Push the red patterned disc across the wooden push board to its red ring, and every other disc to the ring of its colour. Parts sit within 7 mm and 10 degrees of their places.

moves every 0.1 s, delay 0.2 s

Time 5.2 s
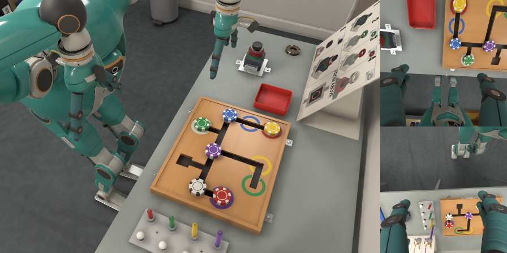C552 R448632365500600500536500593126t500425646i512574647m488574647e383595335 L522645426500600500463500407126t500575645i512426647m488426647e519619493

hold
Lt500492504i500504502m500504502
Lt500462511i500514506m500514506
Lt500430507i500537510m500537510
Lt500407489i500558507m500558507
Lt500418476i500547504m500547504
Li500529500m500529500
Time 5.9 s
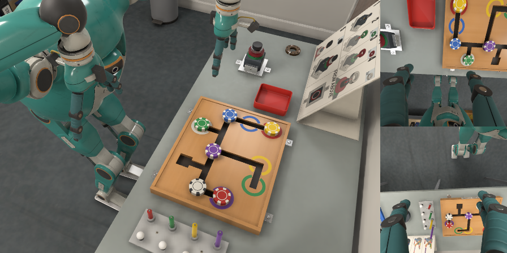C552 R448632365500600500536500593126t500425646i512574647m488574647e383595335 L522645426500600500463500407065t500529656i512446654m488446654e519619494

hold
Lt500485490i500510499m500510499
Lt500487491i500510499m500510499
L499500498500502499500t500487490i500510500m500510500
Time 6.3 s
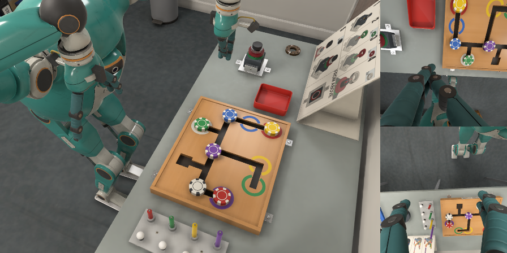C552 R448632365500600500536500593126t500425646i512574647m488574647e383595335 L522645426500600500463500407000t500476642i512475657m488475657e519619494

L498501495500505498500t500488490e498494497
Re500500500 L497502490501510497500t500487489e497491495
L497503486501514495500i500510499m500510499e496487492
L496506484501516494500t500484487i500512499m500512499e495488491
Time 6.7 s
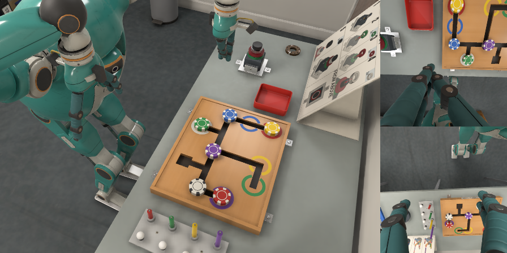C552 R448631365500600500536500593126t500425646i512574647m488574647e383594335 L521645424502600500456501410000t500479643i512474658m488474658e518616492

Re499497501 L495502482500517493500e492481492
L495505482500518494500t500485487i500510499m500510499e492481494
L495507482501519494500t500484486i500512499m500512499e492485491
L495506482501518493500t500484487i500512499m500512499e493490490
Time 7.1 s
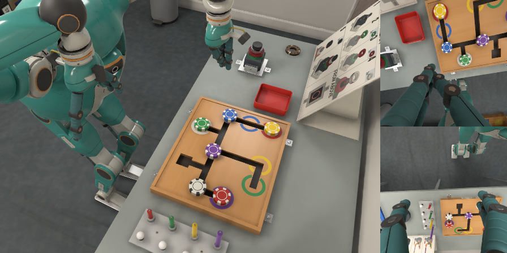C552 R448632365500600500536500593126t500425646i512574647m488574647e383595335 L520648416512599500435507424000t500480643i512476658m488476658e515610488

L496507482501518493500t500483486i500512499m500512499e495497489
L496508483501519494500t500480482e498504491
L496507484500518494500t500482484
L496508484500518493500t500481483i500510499m500510499
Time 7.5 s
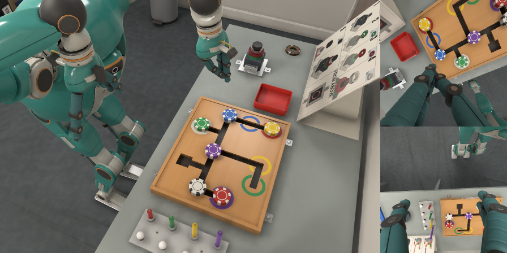C552 R448632365500600500536500593126t500425646i512574647m488574647e383595335 L518651409521598497418516445000t500480643i512477658m488477658e513608483

L496510484501518493500t500481482i500510499m500510499
L496510484501518493500t500485486
L496511485501518493500t500482483i500510499m500510499
L496511485500518494500t500481482
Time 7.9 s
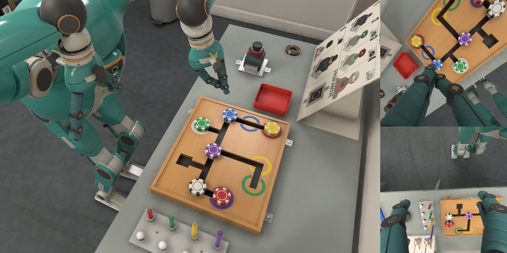C552 R448632365500600500536500593126t500425646i512574647m488574647e383594335 L517655401529595491408525469000t500480642i512477658m488477658e512610479

L496511485500519494500t500484485
L496512486501519493500t500485485
L497513487501518493500
L497514487501518494500t500484484
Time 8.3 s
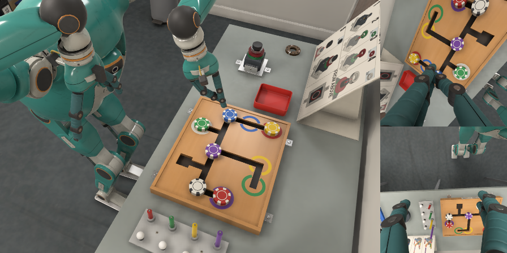C552 R448632365500600500536500593126t500425646i512574647m488574647e383594335 L515660395535592483406535496000t500481642i512477658m488477658e512612477

L497514488501518494500t500484485i500508499m500508499
L497515489501519493500t500484484
L497515489500518493500
L498516490500518494500t500484484
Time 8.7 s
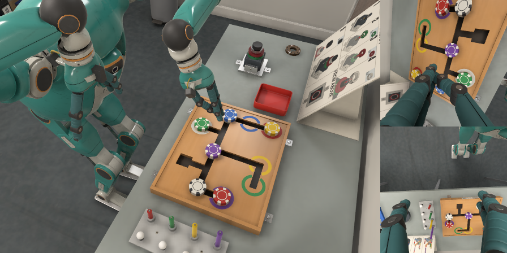C552 R448632365500600500536500593126t500425646i512574647m488574647e383594335 L514666389538589475413544522000t500483642i512479658m488479658e512615476

L498516490501519494500t500483484
L498517491501519493500t500482483
L498518492501518493500t500483484
L499517493500517494500t500481483
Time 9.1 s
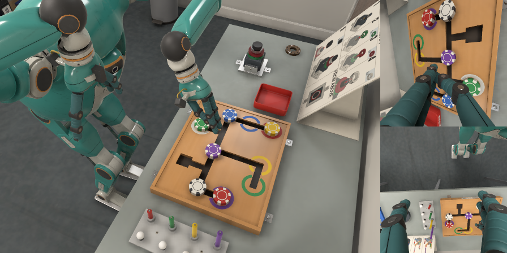C552 R448632365500600500536500593126t500425646i512574647m488574647e383594335 L513673385538585465427551545000t500484642i512480657m488480657e514619476

L499516494500517494500t500482484
L499514495501514495500
L499510497501511496500
L499506498500507498500
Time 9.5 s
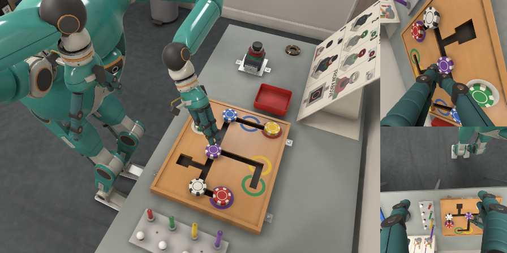C552 R448632365500600500536500593126t500425646i512574647m488574647e383594335 L512680382537583457445556561000t500484642i512480657m488480657e515623478

Lt500482483
L500501500
Lt500482482
Lt500481482
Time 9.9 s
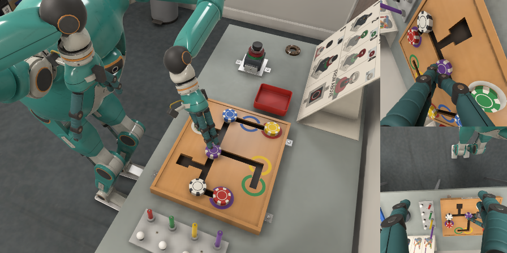C552 R448632365500600500536500593126t500425646i512574647m488574647e383594335 L512681382535582455450557565000t500484641i512480657m488480657e515624478

L501505500t500483484
L501512501
L501516501
L500515501
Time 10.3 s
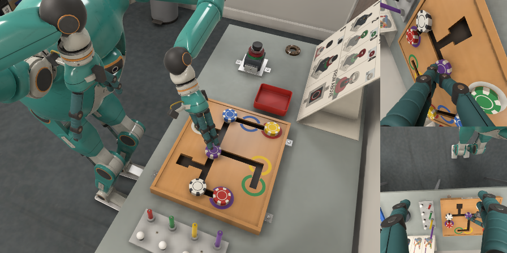C552 R448632365500600500536500593126t500425646i512574647m488574647e383594335 L512684382535582455450557565000t500484641i512480657m488480657e516625478

L498510496
L496506490
L492505481
L488505472t500482483i500508499m500507499
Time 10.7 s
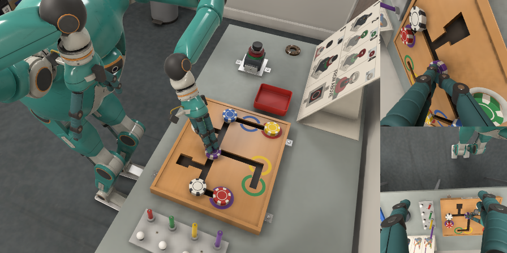C552 R448631365500600500536500593126t500425646i512574647m488574647e383594335 L512687380536581454450558564000t500484641i512480658m488480658e515628476

L488505471t500483484i500509498m500508499
L491505478t500484485i500511498m500510498
L491505488i500512498m500511498
L488505499i500513498m500512498
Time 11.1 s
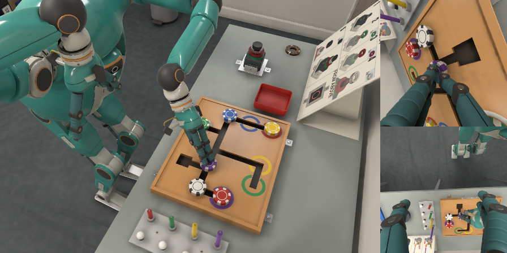C552 R448632365500600500536500593126t500425646i512574647m488574647e383594335 L507687369536581454450558564000t500484641i512480657m488480657e510629466

L480505507m500512498
L472505512i500514497
L472505513i500515497m500507499
L479505510m500505499
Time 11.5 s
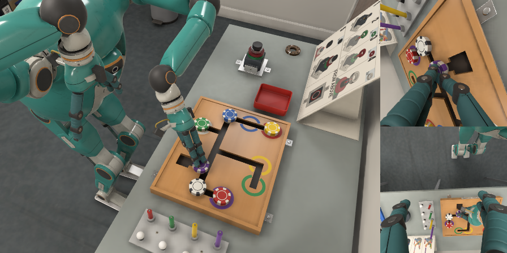C552 R448632365500600500536500593126t500425646i512574647m488574647e383594335 L500687371536581454450559564000t500485641i512481657m488481657e509628465

L487506506
Lt500481483
L497505502t500480482i500513498
Lt500479481
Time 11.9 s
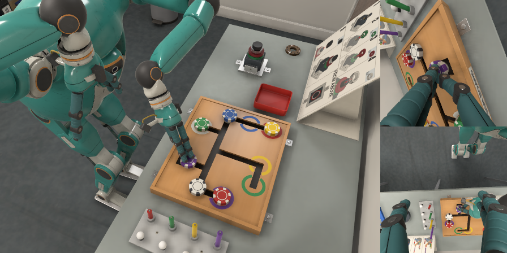C552 R448632365500600500536500593126t500425646i512574647m488574647e383594335 L494687373536581454450559563000t500485641i512482657m488481657e509627465

Li500512498
Li500511498
L499501501
L499493501t500480481
L501488505t500482483i500507499
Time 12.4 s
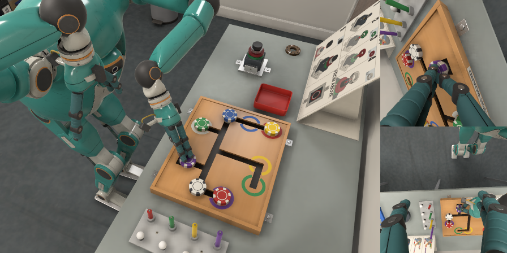C552 R448632365500600500536500593126t500425646i512574647m488574647e383594335 L494686374536582454450558564000t500484641i512481657m488480657e509627465

L504487511t500480481i500505500
L508490521t500483484i500504500
L510491529t500482483
L513495537
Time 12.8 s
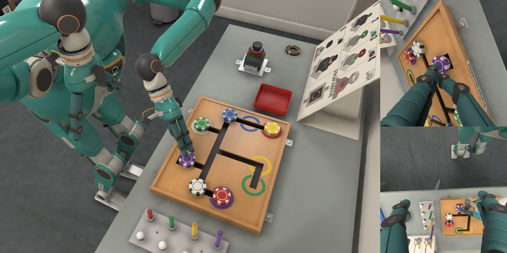C552 R448632365500600500536500593126t500425646i512574647m488574647e383594335 L496681380535582455450557564000t500484641i512481657m488480657e511624470

L514499542t500483485
L514504542
L513507538
L511510530
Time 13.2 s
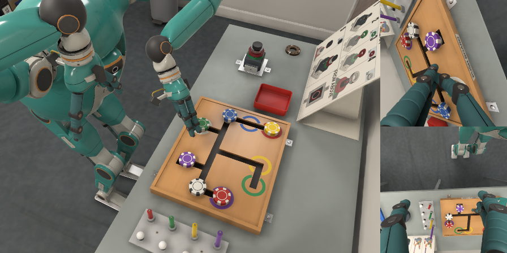C552 R448632365500600500536500593126t500425646i512574647m488574647e383595335 L501681396535582454450558564000t500484641i512481657m488481657e518622486

L508511522t500483484
L505508513t500480481e502501511
L502504506t500483484
L500501501t500482483
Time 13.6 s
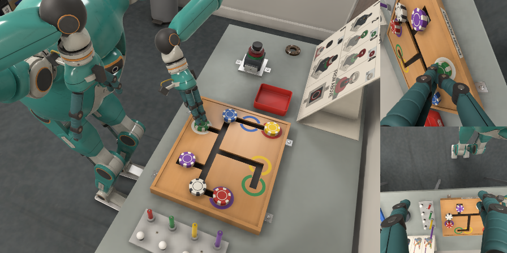C552 R448632365500600500536500593126t500425646i512574647m488574647e383595335 L505685406535582455450557564000t500484641i512481657m488480657e521624496

Lt500482484
hold
L500504500
L499509500
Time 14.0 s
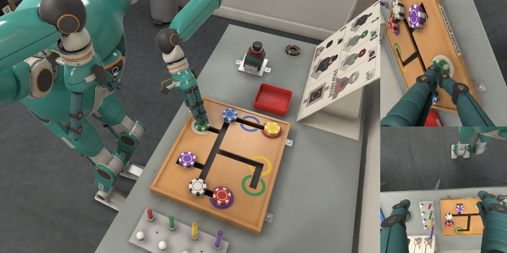C552 R448632365500600500536500593126t500425646i512574647m488574647e383595335 L505685406535582455449557565000t500484641i512481657m488481657e521624497

L502509499
L507506497
L515506495i500506499
L523506492t500480481i500507499
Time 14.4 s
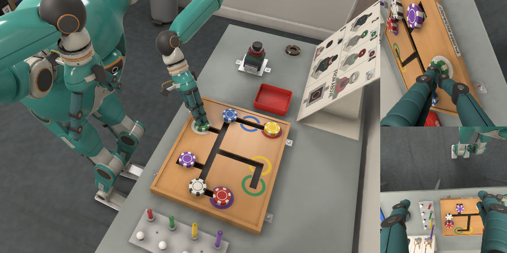C552 R448632365500600500536500593126t500425646i512574647m488574647e383595335 L505687406536581454450558564000t500483641i512480657m488480657e521625496

L527505490t500482484i500508499
L528505489t500482484i500509498
L524505491i500510498
L518505494i500511498
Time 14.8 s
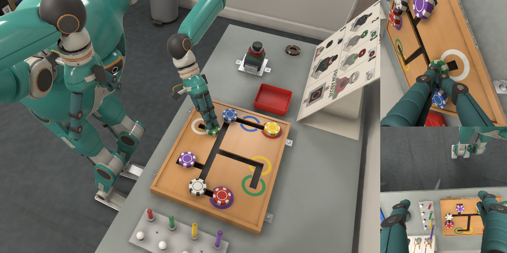C552 R448632365500600500536500593126t500425646i512574647m488574647e383595335 L516687402536581454450558564000t500483641i512480657m488480657e521626497

L510505494
L502506491i500506499
L495505485i500505499
L490505478t500484484
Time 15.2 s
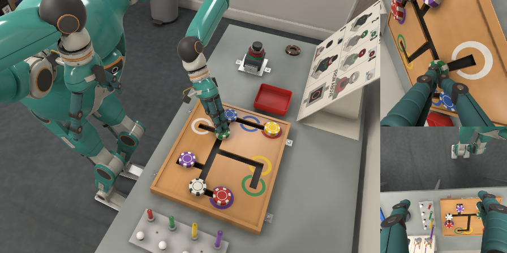C552 R448632365500600500536500593126t500425646i512574647m488574647e383595335 L520687398536581454450558564000t500483641i512481657m488480657e521627496

L488505474t500480481
L488505474t500484484
L489505477t500483484
L492505483
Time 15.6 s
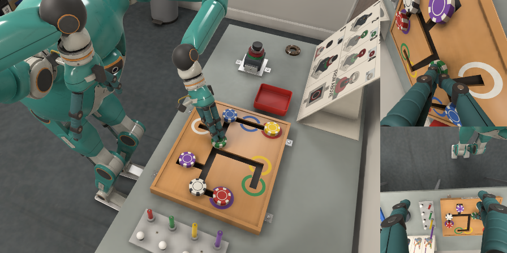C552 R448632365500600500536500593126t500425646i512574647m488574647e383595335 L516687388536581454450558564000t500483641i512480657m488480657e518627485

L499505488
L508505492i500506499
L519505492
L529505489
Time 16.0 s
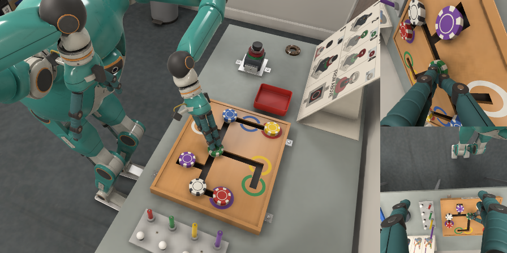C552 R448632365500600500536500593126t500425646i512574647m488574647e383595335 L515687383536581454450558564000t500483641i512480657m488480657e517628480

L538505485
L545505482
L546505482t500481483
L541505485t500481483
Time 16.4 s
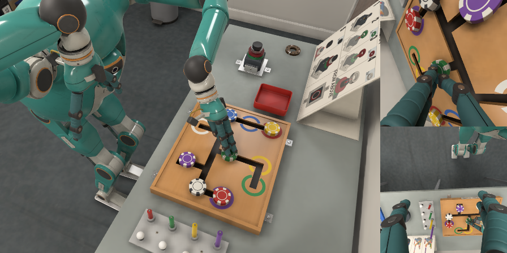C552 R448632365500600500536500593126t500425646i512574647m488574647e383595335 L531687377536581454450558564000t500484641i512481657m488480657e516630478

L532506488i500505500
L523505492
L513505492
L503505490i500507499
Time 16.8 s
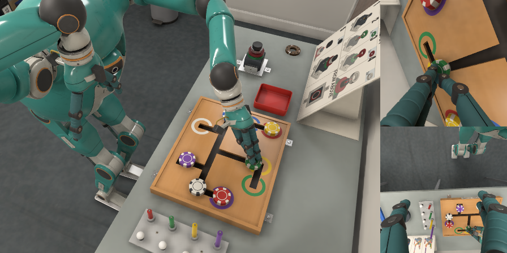C552 R448632365500600500536500593126t500425646i512574647m488574647e383595335 L544687372536581454450558564000t500483640i512480657m488480657e514632472

L495505485t500483484i500508499
L490505479t500483484i500509499m500506499
L487505474t500484485i500512498
L486505473t500485486i500513497m500506499
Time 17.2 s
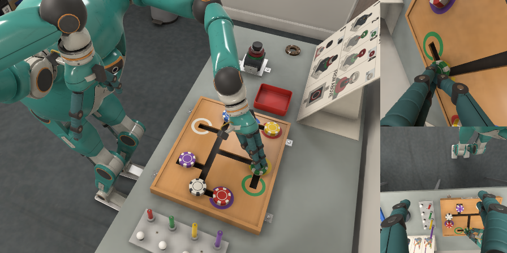C552 R448632365500600500536500593126t500425646i512574647m488574647e383595335 L544687366536581454450558564000t500482640i512480658m488479657e510633466

L488505477i500514497
L490505483t500485487i500515497
L493506490i500515497
Li500517497
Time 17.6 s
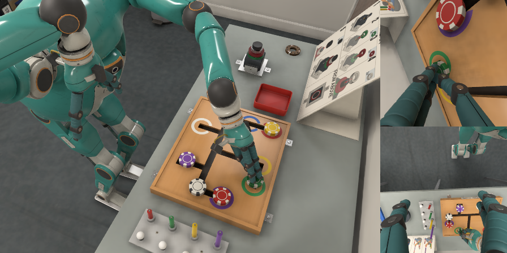C552 R448632365500600500536500593126t500425646i512574647m488574647e383595335 L540687357536581454450558564000t500482640i512482657m488479657e503634456

Lt500486487i500514497
Lt500486488i500518496
Li500521496m500506498
L498501499t500483486i500521495m500505498
L498493499t500486489i500522495
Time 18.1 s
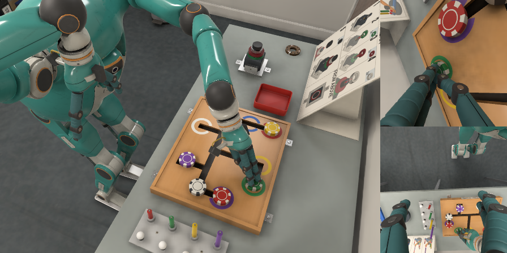C552 R448632365500600500536500593126t500425646i512574647m488574647e383595335 L539687356536581454450559564000t500482641i512482657m488480657e502635455

L493489499t500487489i500513497
L486487499t500486487i500505499m500503499
L476490499t500486488i500503500
L467492498t500488489i500503500
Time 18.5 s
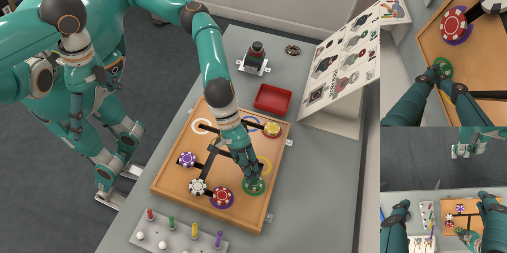C552 R448632365500600500536500593126t500425646i512574647m488574647e383595335 L535682355536582455450558564000t500481640i512482657m488482656e502632455

L458495497t500487489i500503500
L452499497t500485487i500506499m500507499
L451504497t500489490m500504500
L455507497t500487489m500507499
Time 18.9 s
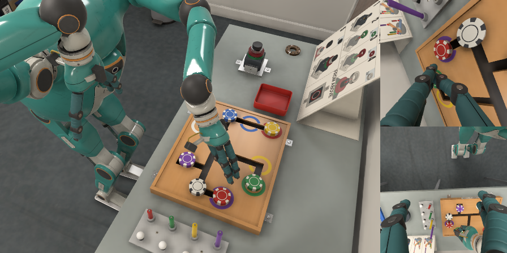C552 R448632365500600500536500593126t500425646i512574647m488574647e383595335 L519680354536582455450558564000t500480640i512479658m488481656e501628455

L463510497t500488490i500503500m500506500
L474512498t500489492i500502500m500505500
L484509499t500488491
Li500506499m500503500
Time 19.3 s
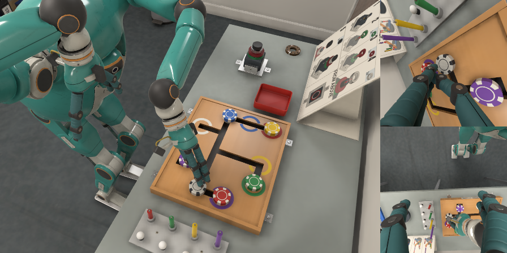C552 R448632365500600500536500593126t500425646i512574647m488574647e383595335 L502685353536582455450558564000t500480640i512479658m488479658e498627452

Lt500485488m500502500
Lt500489492
Lt500488491i500503499m500504499
L500504500i500502500
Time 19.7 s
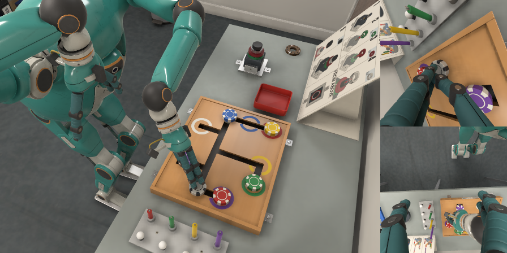C552 R448632365500600500536500593126t500425646i512574647m488574647e383595335 L501685353535582455450557564000t500479640i512479657m488477658e498628451

L500509500t500490492i500501500m500503499
L501509504t500490491m500507498
L504505509t500490491
L508504518t500492493
